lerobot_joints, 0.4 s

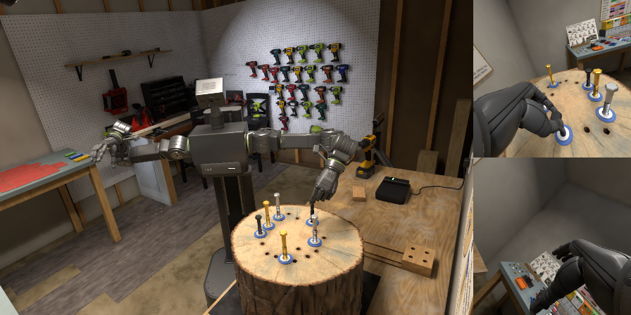R joints 147 102 -101 135 -110 66 -143, 420 -369 1190, 64 0 -77, 77 0 64, 81, tips 13 -10 103, 18 89 104, 3 90 105, -11 90 102, -24 88 86. L joints 90 80 -73 87 116 -70 -1, 509 389 1047, -9 -42 -90, -96 27 -3, 8, tips 13 -24 104, 13 -51 106, 5 -38 53, -9 -36 47, -18 -35 43. Torso joints 647. Base. Camera 1342 313 1566, -91 -17 -38, -13 98 -12
{"right_j1.pos": 147.3, "right_j2.pos": 102.3, "right_j3.pos": -101.4, "right_j4.pos": 135.0, "right_j5.pos": -109.8, "right_j6.pos": 65.7, "right_j7.pos": -143.5, "right_grip.pos": 100, "right_thumb_x.pos": 12.6, "right_thumb_y.pos": -10.4, "right_thumb_z.pos": 103.3, "right_index_x.pos": 17.7, "right_index_y.pos": 89.0, "right_index_z.pos": 104.3, "right_middle_x.pos": 3.3, "right_middle_y.pos": 89.6, "right_middle_z.pos": 105.3, "right_ring_x.pos": -10.5, "right_ring_y.pos": 89.9, "right_ring_z.pos": 102.2, "right_little_x.pos": -23.7, "right_little_y.pos": 87.9, "right_little_z.pos": 85.7, "left_j1.pos": 90.1, "left_j2.pos": 79.6, "left_j3.pos": -73.3, "left_j4.pos": 87.2, "left_j5.pos": 116.3, "left_j6.pos": -70.1, "left_j7.pos": -0.9, "left_grip.pos": 9, "left_thumb_x.pos": 13.5, "left_thumb_y.pos": -24.5, "left_thumb_z.pos": 104.1, "left_index_x.pos": 13.2, "left_index_y.pos": -51.1, "left_index_z.pos": 105.9, "left_middle_x.pos": 5.2, "left_middle_y.pos": -38.4, "left_middle_z.pos": 52.8, "left_ring_x.pos": -8.8, "left_ring_y.pos": -36.2, "left_ring_z.pos": 47.2, "left_little_x.pos": -18.3, "left_little_y.pos": -35.4, "left_little_z.pos": 42.8, "t1.pos": 647.2, "forward.pos": 0.0, "left.pos": 0.0, "turn_left.pos": 0.0}

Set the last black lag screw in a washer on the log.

{"right_j1.pos": 147.3, "right_j2.pos": 102.3, "right_j3.pos": -101.4, "right_j4.pos": 135.0, "right_j5.pos": -109.8, "right_j6.pos": 65.7, "right_j7.pos": -143.5, "right_grip.pos": 100, "right_thumb_x.pos": 12.5, "right_thumb_y.pos": -10.3, "right_thumb_z.pos": 103.3, "right_index_x.pos": 17.8, "right_index_y.pos": 89.0, "right_index_z.pos": 104.3, "right_middle_x.pos": 3.3, "right_middle_y.pos": 89.6, "right_middle_z.pos": 105.3, "right_ring_x.pos": -10.6, "right_ring_y.pos": 89.9, "right_ring_z.pos": 102.2, "right_little_x.pos": -23.7, "right_little_y.pos": 87.8, "right_little_z.pos": 85.8, "left_j1.pos": 88.4, "left_j2.pos": 80.5, "left_j3.pos": -73.8, "left_j4.pos": 88.2, "left_j5.pos": 116.7, "left_j6.pos": -68.1, "left_j7.pos": -1.9, "left_grip.pos": 0, "left_thumb_x.pos": 14.2, "left_thumb_y.pos": -36.6, "left_thumb_z.pos": 100.4, "left_index_x.pos": 14.8, "left_index_y.pos": -38.8, "left_index_z.pos": 101.4, "left_middle_x.pos": 5.2, "left_middle_y.pos": -38.4, "left_middle_z.pos": 52.7, "left_ring_x.pos": -9.0, "left_ring_y.pos": -36.5, "left_ring_z.pos": 47.2, "left_little_x.pos": -17.9, "left_little_y.pos": -34.9, "left_little_z.pos": 43.2, "t1.pos": 647.2, "forward.pos": 0.0, "left.pos": 0.1, "turn_left.pos": 0.0}
